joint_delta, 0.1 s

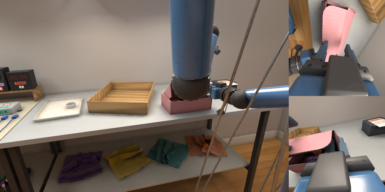R joints -32 -21 93 -108 -34 116, 469 -116 853, 100 -1 -9, -2 -100 -2, 19. L joints -40 4 115 -17 -98 124, 455 -13 921, 45 0 -89, 89 0 45, 56. Torso joints 692. Base. Camera -271 395 1121, 92 -21 -34, -23 -97 -3

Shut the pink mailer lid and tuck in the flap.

R469437580612489400500 L499499499498502500499 B500500500
